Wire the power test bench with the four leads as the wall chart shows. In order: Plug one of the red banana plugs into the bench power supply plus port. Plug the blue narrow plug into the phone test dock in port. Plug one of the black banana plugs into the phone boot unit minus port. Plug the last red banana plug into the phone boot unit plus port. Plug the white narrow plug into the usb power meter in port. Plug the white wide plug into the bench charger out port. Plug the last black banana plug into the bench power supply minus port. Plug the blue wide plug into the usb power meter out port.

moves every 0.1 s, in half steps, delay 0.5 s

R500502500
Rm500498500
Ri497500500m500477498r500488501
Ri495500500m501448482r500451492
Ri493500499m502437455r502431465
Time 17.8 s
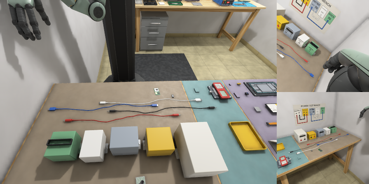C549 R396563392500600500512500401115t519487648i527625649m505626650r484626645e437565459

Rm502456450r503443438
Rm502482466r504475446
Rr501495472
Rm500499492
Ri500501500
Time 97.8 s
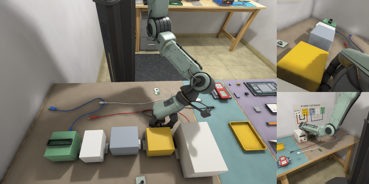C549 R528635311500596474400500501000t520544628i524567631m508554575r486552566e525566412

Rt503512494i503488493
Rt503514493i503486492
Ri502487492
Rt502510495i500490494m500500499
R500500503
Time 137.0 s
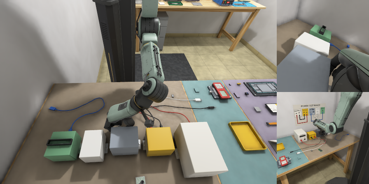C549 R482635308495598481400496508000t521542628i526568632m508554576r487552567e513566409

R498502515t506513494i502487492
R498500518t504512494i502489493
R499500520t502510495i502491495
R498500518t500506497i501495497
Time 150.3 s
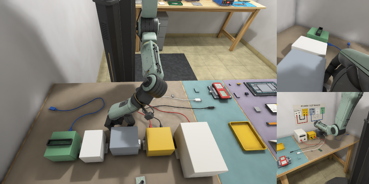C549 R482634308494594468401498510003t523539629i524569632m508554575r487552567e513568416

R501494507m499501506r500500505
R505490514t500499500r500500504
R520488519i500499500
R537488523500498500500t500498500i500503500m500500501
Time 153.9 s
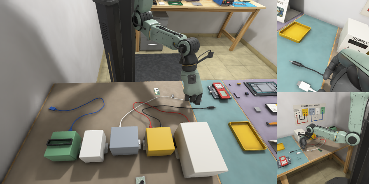C549 R576630356526595518502518402014t522533629i523579630m508553589r487548580e506571450

R514516503489502500500
R528534504477504499500
R532546506473506497500
R529550505473506497500
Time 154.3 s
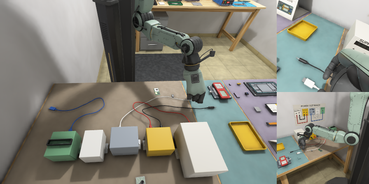C549 R577629358523595521507520402014t522533629i523579630m508553589r487548580e507572448

R518542505
R507528505
R501514504499502499500
hold
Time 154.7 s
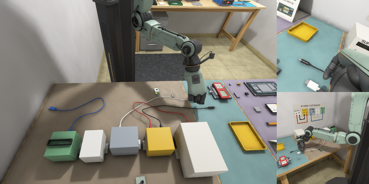C549 R581634357523597511505510401014t522533629i523579630m508553589r487548580e506572449

hold
R500504503
Rt500501500i500499500
R500506503t500505500i500495500
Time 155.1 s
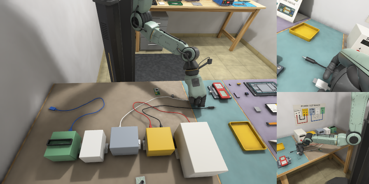C549 R584642357524597501503501400014t522532628i523579630m508553589r487548580e505571449

hold
R500508503i500495500
Ri501495500
hold
R500508503t499503500i500496500
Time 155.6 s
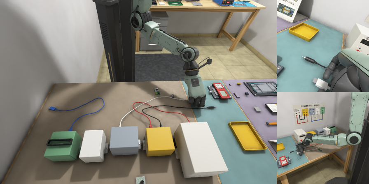C549 R584642357525597501502500400014t522533628i524579630m508553589r487548580e504571449

Rt499503501i500496501
R501510504t499499501i500496501
Rt500503499i501496498m500500499r500500499
R500510506t501509496i502492495m500500496r500500496
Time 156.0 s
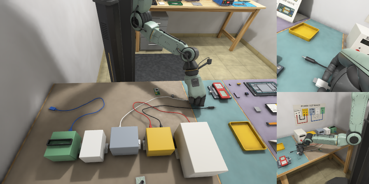C549 R584642357525597501502500400007t523536628i524573630m508553589r487548580e505571449

Rt501514494i502488493
Rt501513495m500500496r500500496
Rt501514495i502487494m500500496r500500497
Ri503487493m500500496r500500497
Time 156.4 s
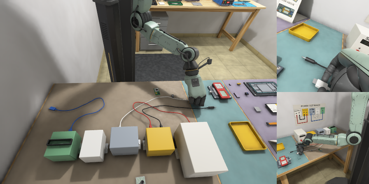C549 R584642357525597501502500400005t522537628i524570631m508553589r487548580e505571449

Rm500500496r500501497
hold
Rm500500497r500501497
R500500503500500500500m500500497r500501497
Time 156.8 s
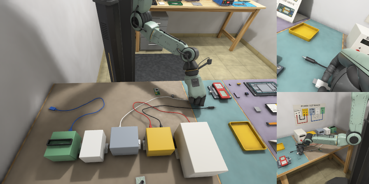C549 R584642357525597501502500400004t522538627i524569630m508553584r487548575e504571449

R500496503
R503490503t501512495i500488493m500501498r500501498
R501472504500504500500t501507497i499492495m500501498r500501498
R500450506503508500500t502505498i500494496r500502498
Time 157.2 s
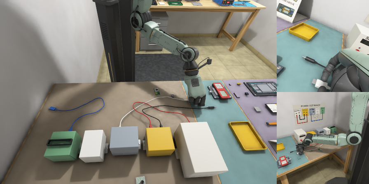C549 R584642357525597501502500400003t523539628i527569630m508553580r487549571e504571449

R500430503506516500500t502506498
R497418500508522500500t501508497i501492496
R479412492508524500500t501510496i502490495r500500501
R455414484510526499500t501511495i502489494
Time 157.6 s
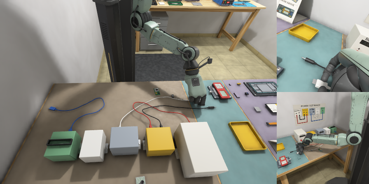C549 R584640357525597501502500400003t522539628i525570631m508553576r487551568e504571449

R432430476510526499500t501512495i502488493
R415448467508526500500t502514494i503486492
R405466462507526499500
R400478462506526500500
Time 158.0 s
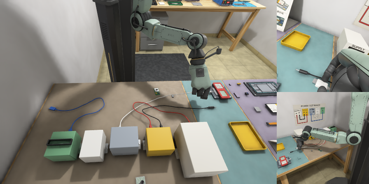C549 R583624357525597502488505401004t523539628i524570631m508554575r487552567e505571449

R397488467506526500500
R395492472503528500500
R392498477503528500500
R389502483501528501500
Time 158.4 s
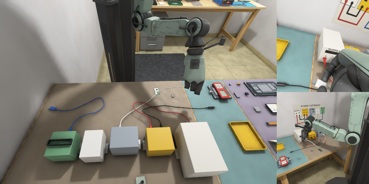C549 R568610350527596503470512405003t523539628i526570631m508554575r487552568e506572449

R389506488500528500500
R387510493499528501500
R388512497500528503500
R390514498500530503500
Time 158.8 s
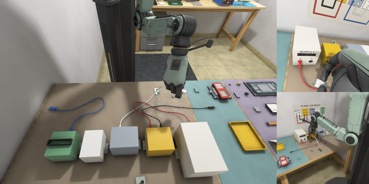C549 R545607342529596501452516414003t523539628i528570631m508554575r487552568e508572450

R388516500498530504500
R387516498497530506500
R388516497498530507500
R389514491497530508500
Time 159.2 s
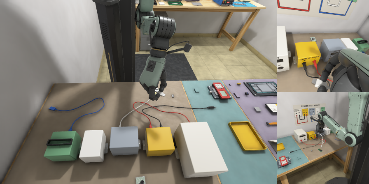C549 R521608339530595496436517426003t523539628i528570631m508554575r487552568e510571453

R389512486497530508500
R390510478497530508500
R395510469497532508500
R403514459497532511500
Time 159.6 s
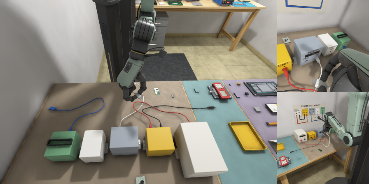C549 R498611338528596489421516441003t523539628i528570631m508554575r487552568e512571453

R417536454497532511500
R437560455497530511500
R466574466497530511500t503513494
R491574478498530513500
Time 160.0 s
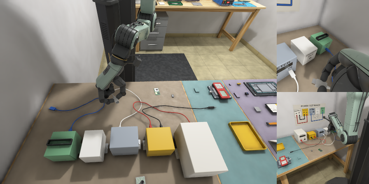C549 R474613333521596482409512460003t523539628i528570631m508554575r487552568e512572446

R500558489498524510500
R500536494500514506500
R499516499500506503500
Rt503509496i499490494r500500499
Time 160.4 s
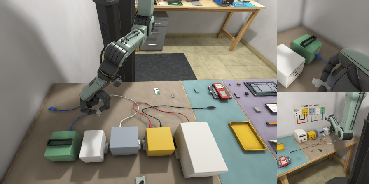C549 R458623323510597477402505482003t523539628i528570631m508554575r487552568e508571433

Rt502505498i498494496
hold
Ri500494497
Rt500506498
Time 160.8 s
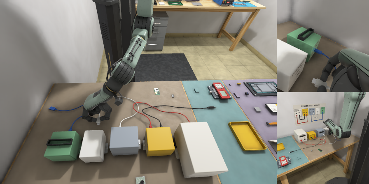C549 R457634320501597476400500496003t524539628i528569631m508554575r487552568e507571426

hold
R500502500
R502504482500494500500
R503504462501490501500
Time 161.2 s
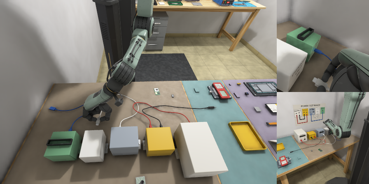C549 R457634320501597476400500497004t525539628i524570630m508554575r487552567e507571426

R502502460503492500500
R501500472r500500501
R500500489
hold
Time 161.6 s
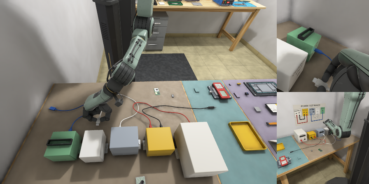C549 R457634320501597476400500496004t525538628i524570630m508554575r487552567e507570426

R500498503497500500500t500506498
R500500503
hold
hold
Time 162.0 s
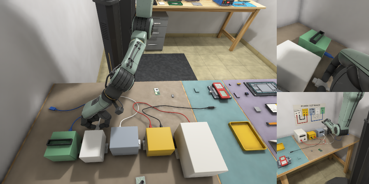C549 R458635312502598478400500491004t525538628i524570630m508554575r487552567e506569419

hold
R499498501
R499498499
R499500496501500499500
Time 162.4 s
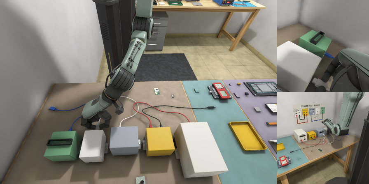C549 R458635312502597477400500491004t524538628i524570630m508554575r487552568e506569418

R500502497
R499500499
R499500499
R499500499
R497500497
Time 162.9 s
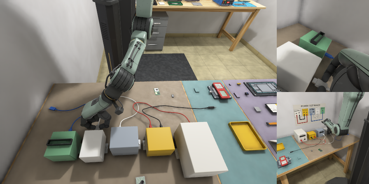C549 R458634311502597477400500491004t524538628i524570630m508554575r487552568e506569418

Rt500507497i501493496
Rt501509496i502491495
R500500500t501510496i502490495
Rt501512495i502489494
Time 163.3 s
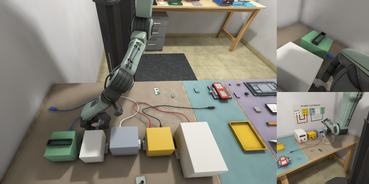C549 R458635310502597478400500491004t524539628i524570630m508554575r487552568e505568416

Rt502515493i503485492
R500502500t503519491i504482490
Ri503482489
Rt502520490i503480488
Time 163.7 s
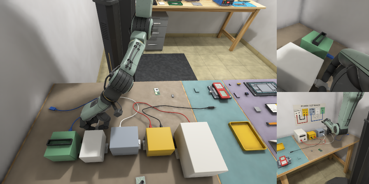C549 R457635310502597478400500491004t523539628i524570630m508554575r487552568e505568416

R500500500500502500500t503520490
R501500499
R502500496499502499500
R503500494
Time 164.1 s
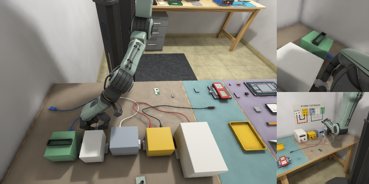C549 R457635310502597478400500491003t523539628i525570631m508554575r487552568e505568416

R502500493499502501500
R503500492
R505500490500502500500
R503500489
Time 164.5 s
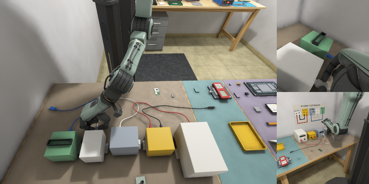C549 R457635310502597478400500492003t523540628i525570631m508554575r487552568e505568416

R503500489500502500500
R505500487
R505500487500502500500
R503500486
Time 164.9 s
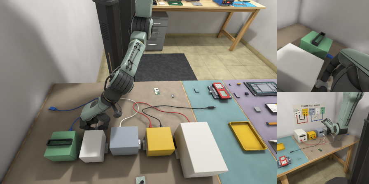C549 R457635309501597477400500494003t522540628i525570631m508554575r487552568e505568415

R505500485
R504500483
R503500486
hold
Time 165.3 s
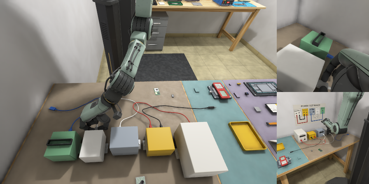C549 R457635308501597477400500496002t521540628i525570631m508554575r487552568e505568413

hold
hold
R502500493
R500500497
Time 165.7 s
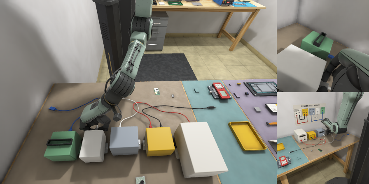C549 R458635307501597478400500497002t520540628i525570631m508554575r487552568e505567412

R500500503
R498500507
R497502508t504519490
R497502508t503518491i503481489r500500499
